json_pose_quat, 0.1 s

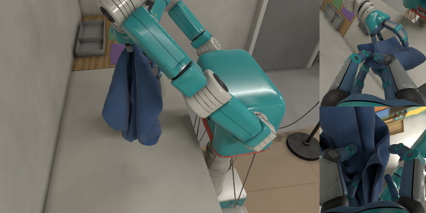R 392 68 469, 13 94 -32, -47 34 81, 79, tips 0 -46 123, 46 0 123, 0 46 123, -46 0 123. L 434 76 590, -9 -64 -76, -99 13 1, 3, tips 0 7 124, 9 0 124, 0 -9 125, -11 0 124. Base. Camera 444 737 946, -11 -72 -69, -99 15 0
{"right": {"position": [0.392, 0.068, 0.469], "rotation": [0.194, -0.162, 0.795, 0.552], "gripper": 0.079, "thumb": [0.000, -0.046, 0.123], "index": [0.046, 0.000, 0.123], "middle": [0.000, 0.046, 0.123], "ring": [-0.046, 0.000, 0.123]}, "left": {"position": [0.434, 0.076, 0.590], "rotation": [0.261, 0.620, -0.706, 0.222], "gripper": 0.003, "thumb": [0.000, 0.007, 0.124], "index": [0.009, 0.000, 0.124], "middle": [0.000, -0.009, 0.125], "ring": [-0.011, 0.000, 0.124]}, "base": [0.000, 0.000, 0.000]}

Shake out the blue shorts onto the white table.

{"right": {"rotation": [0.193, -0.163, 0.795, 0.552], "gripper": 0.070, "thumb": [0.000, -0.041, 0.123], "index": [0.041, 0.000, 0.123], "middle": [0.000, 0.041, 0.123], "ring": [-0.041, 0.000, 0.123]}, "left": {"position": [0.434, 0.076, 0.591], "rotation": [0.262, 0.619, -0.706, 0.223], "gripper": 0.000, "thumb": [0.000, -0.025, 0.098], "index": [-0.031, 0.000, 0.085], "middle": [0.000, 0.030, 0.086], "ring": [0.029, 0.000, 0.086]}}
